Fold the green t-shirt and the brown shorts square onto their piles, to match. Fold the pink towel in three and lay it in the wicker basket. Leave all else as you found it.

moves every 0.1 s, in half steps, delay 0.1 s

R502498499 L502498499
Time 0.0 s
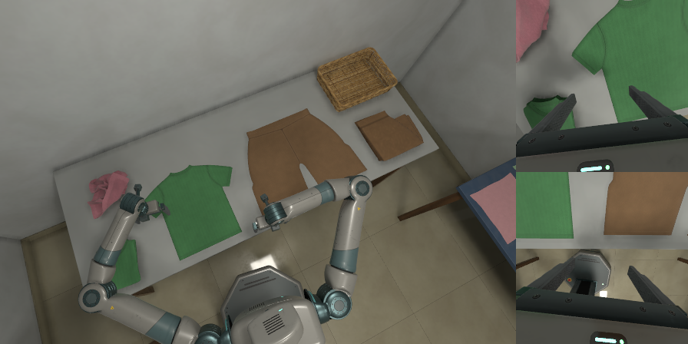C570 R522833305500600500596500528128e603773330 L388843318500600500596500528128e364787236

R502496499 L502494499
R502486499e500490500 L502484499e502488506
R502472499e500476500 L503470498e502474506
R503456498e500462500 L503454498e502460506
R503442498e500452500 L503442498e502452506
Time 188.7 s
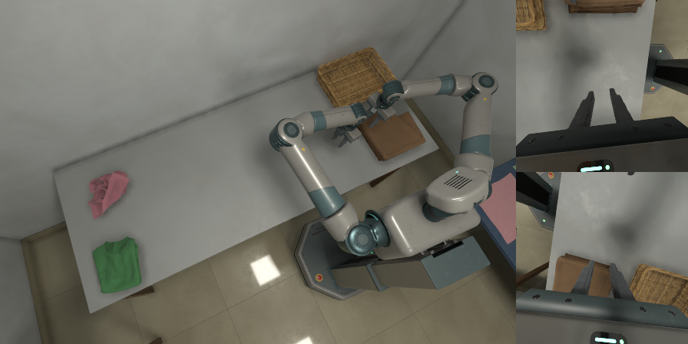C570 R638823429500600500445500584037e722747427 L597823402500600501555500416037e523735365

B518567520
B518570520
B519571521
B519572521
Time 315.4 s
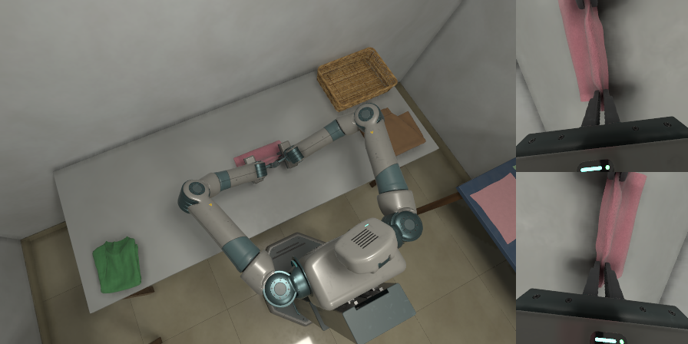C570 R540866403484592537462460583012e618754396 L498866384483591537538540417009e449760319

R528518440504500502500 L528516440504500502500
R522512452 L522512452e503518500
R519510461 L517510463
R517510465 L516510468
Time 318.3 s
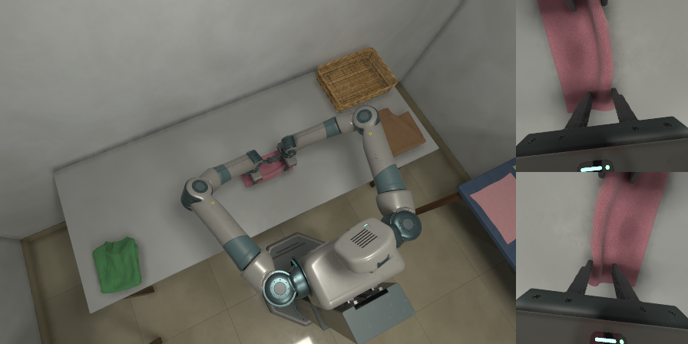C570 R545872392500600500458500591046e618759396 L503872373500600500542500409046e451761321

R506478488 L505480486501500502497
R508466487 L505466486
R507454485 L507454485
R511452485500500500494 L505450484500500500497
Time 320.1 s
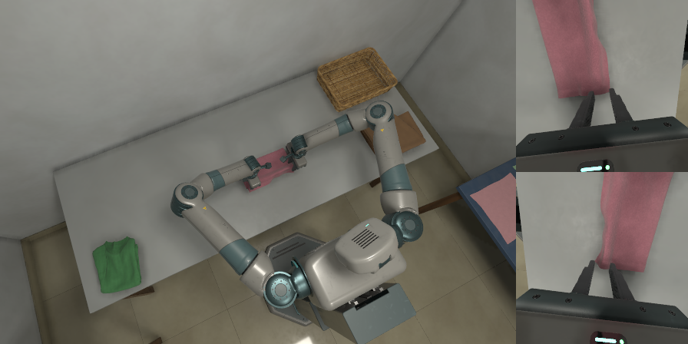C570 R555863388500600500465500594036e628752397 L500863363500600500547500412036e444754314

R501504494500544500500 L505504496500456500500
R501504494500544500500 L505504496500456500500
R500504493500544500503 L504504495500456500503e502508503
R500504493500544500500e493508500 L505506494500456500500
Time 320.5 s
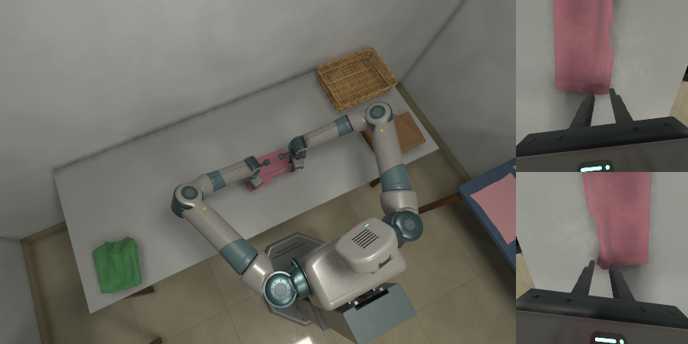C570 R554864387500600500490500599039e628754397 L500864363500600500568500427039e444756314

R500504493500544500500 L505506494500456500500
R501504494500544500500 L505504494500456500500
R501506494500544500500 L504504495500456500500
R501504494500544500500e496508501 L504504495500456500500
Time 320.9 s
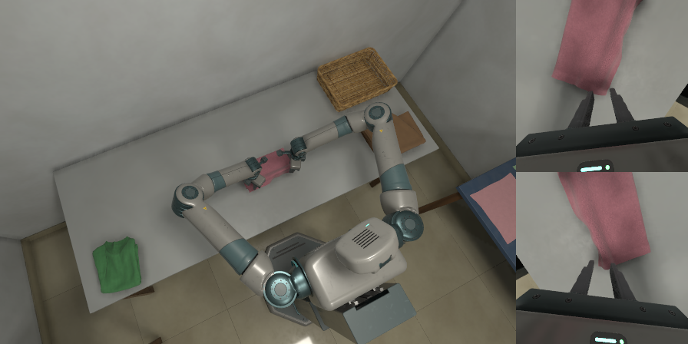C570 R554865386500600500516500599039e628755397 L501865362500600500585500447039e444756314

R500504493500544500500 L505504496500456500500
R500504493500544500500 L504504495500456500500
R500504493500544500500 L505502496502456499500e500506500
R500504493500544500500 L504504495502456499500
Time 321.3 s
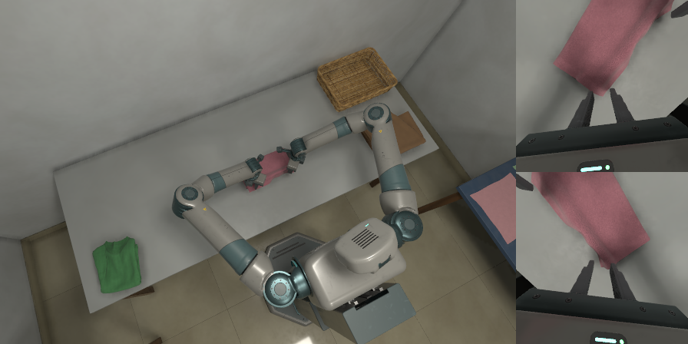C570 R554866386500600500541500591039e627756397 L502866362500600500596500471039e444758314

R500504493500544500500 L506504495500456500500
R498504494500544500500e494510499 L504504495500456500500
R498504494500544500503 L505504496500456500503
R498504494500544500500 L504504495500456500500
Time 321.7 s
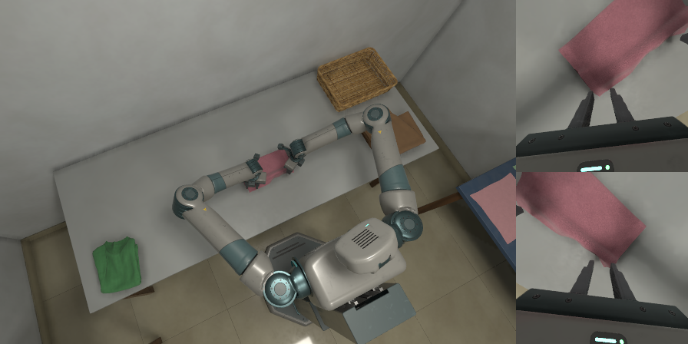C570 R554867385500600500561500579039e627758397 L502867361500600500600500494039e444759314

R500504493500544500500 L505506494500456500500
R501504494500544500500 L505504496500456500500
R501504494500544500500e498508501 L505504496500456500500
R501504494500542500500 L504504495500456500500e501508502
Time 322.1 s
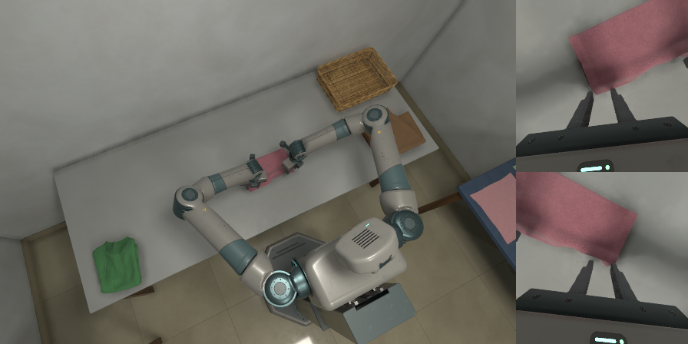C570 R554868384500600500582500558042e627760397 L503868361500600500597500523042e444762313

R498502494500540500500 L505504494500460500500
R499500496500528500500 L502500496501472502500
R501502494500516500500
hold
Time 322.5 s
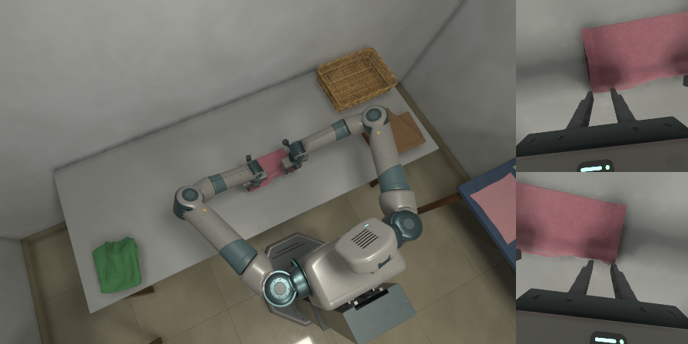C570 R553869384500600500591500542042e627760397 L503869360500600500591500541042e444762314

R502498499
L502498499
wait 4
R502498499
hold
hold
R496518501 L502518499
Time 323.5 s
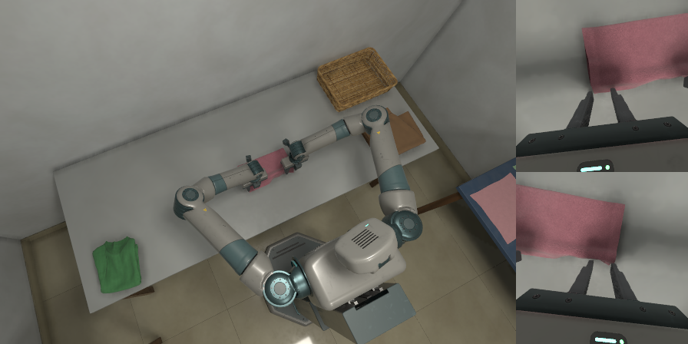C570 R553869384500600500591500541042e627760397 L503869360500600500591500541042e444762314

R492536503 L504536499
R491540502 L504540499
R494530502 L503530500
R497520500 L500520500
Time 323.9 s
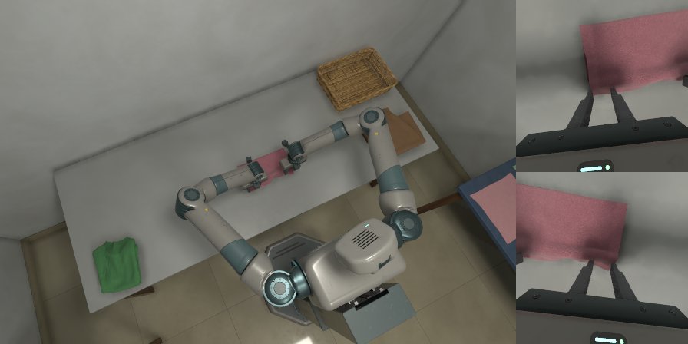C570 R552874384500600499591500541042e625764397 L504874361499600500591501541042e445766315

R502516499 L500516497
R502516499 L502514499
R502516499500500500492 L502514499500500500490
R499512496 L504510499500500500490
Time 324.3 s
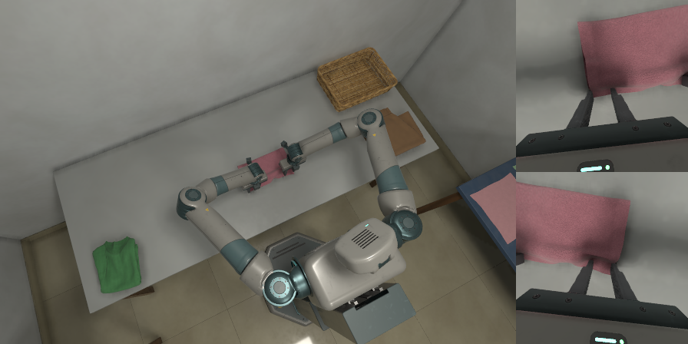C570 R552877385500600500591500541042e624766396 L504877361500600500591500541042e445768315

R498508494500500500490 L506506501
R496508495 L506506501500500500497
R496508495500500500490 L507506502499500498490
R496508495 L506506501
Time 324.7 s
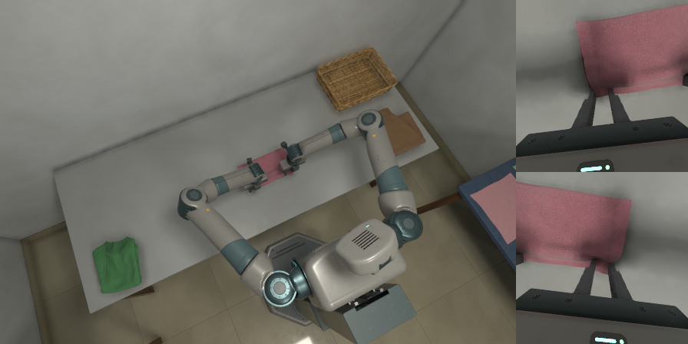C570 R551877384500600500591500541023e624766396 L504877361499600500591501541024e446769315

R498508497499500498496 L507506500499500498494
R496508495 L507506500
R496508495499500498490 L507506500500500500493
R496508495500500500490 L507506500
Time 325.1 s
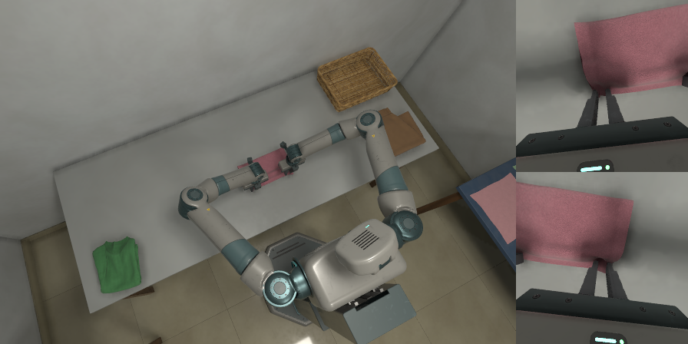C570 R551877384500600500591500541011e623767396 L505877361499600500591500541012e447769316

R498508497500500500495 L507506500500500500494
R498508497500500500495 L507506500499500498494
R499510496
hold
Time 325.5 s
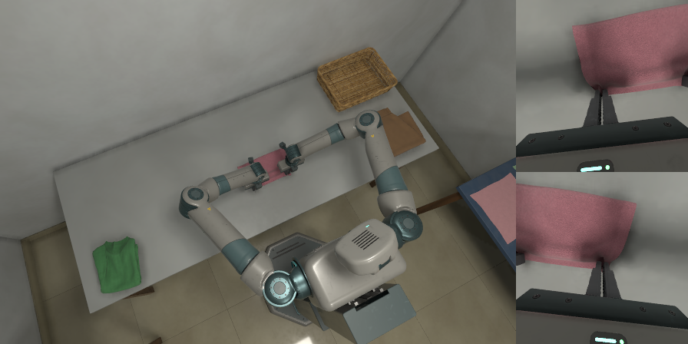C570 R550877384500600501591500541005e622767396 L506877362499600500591501541005e447769316

hold
R502510496497498500490 L503506498500500500490
hold
hold
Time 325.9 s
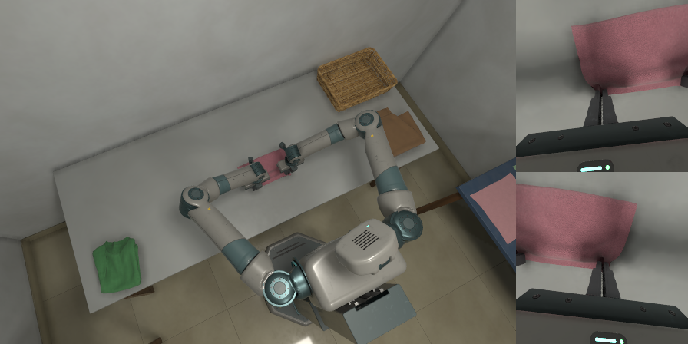C570 R550877383500600501591500541004e622767396 L506877362499600500591501541004e447769316

R503510498500500500500
hold
hold
hold
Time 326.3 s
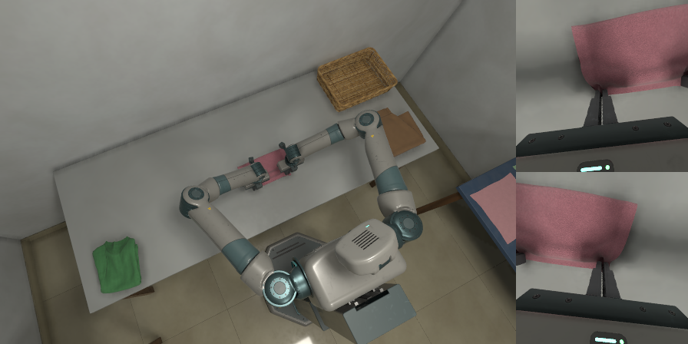C570 R550877384500600500591500542004e622767396 L506877362499600500591501541004e447769316

R502498499 L500494500
R502486499 L498482501
R501474502e501482502 L498470504
R499462506e500470503 L498460507
R493444518 L493444518e496460501
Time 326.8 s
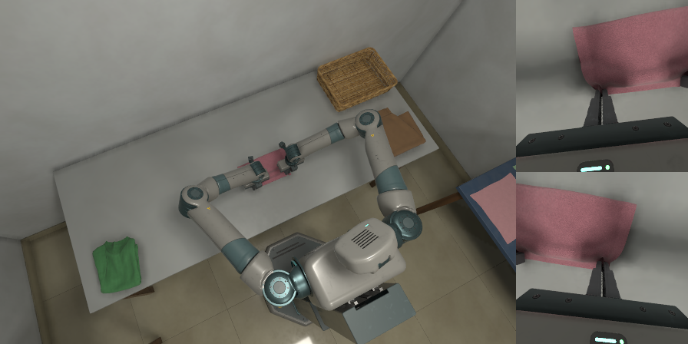C570 R550875384500600500591500542004e622766396 L506876362500600500591500541004e447768316

R485428531 L485428531e496452501
R479416543 L480416544e501450504
R477414549 L477416549e500450503
R476414552e497470500 L477416549e504454505
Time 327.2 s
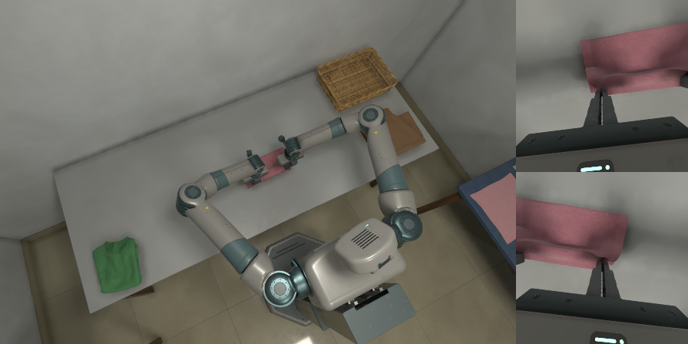C570 R548865388500600500591500542004e623758397 L504865367500600500591500541004e446760316

R477416549e494464499 L477414549e504454502
R478414548e492460499 L480414550e508458504
R478414548e488456497 L478414548e509458506
R479406545503500500500e489454495 L479408545503500500500e508456504
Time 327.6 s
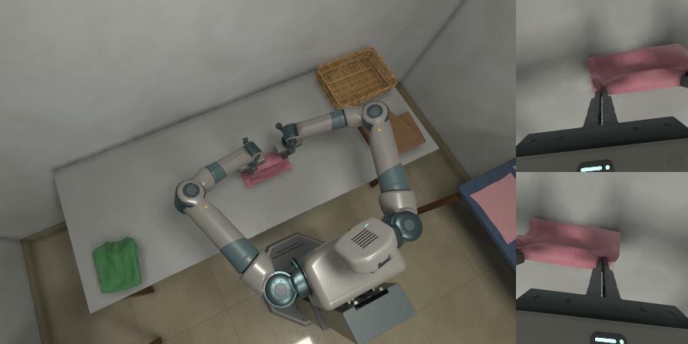C570 R543849398500600500591500542004e622748396 L499849377500600500591500541004e447750317

R480400544504500502500e494452495 L479400543504500502500e508450501
R481394541507500502500e495450494 L481394541507500502500e507448500
R482394540507502502500e494450492 L482392540507500502500e510448500
R482394540507500502500e491452492 L482392540507500502500e513448501
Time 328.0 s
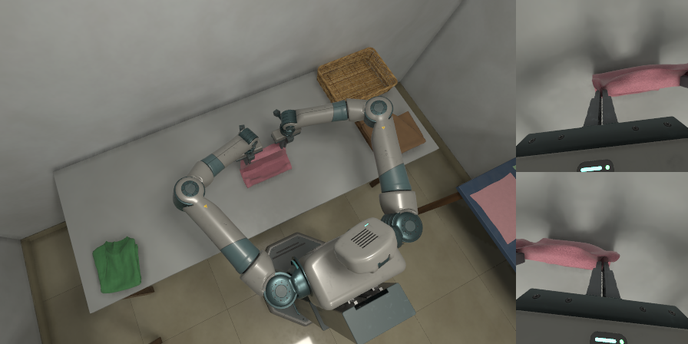C570 R540834405499600502591500542004e622741396 L496834384499600502591500541004e447743317

R481394541507500502500e490454490 L482394540506500505500
R481392541508500504500e487454489 L481394541506500505500
R482392540e486454488 L481392541508500504500
R482392540508500504500e481454487 L482392540507500502500
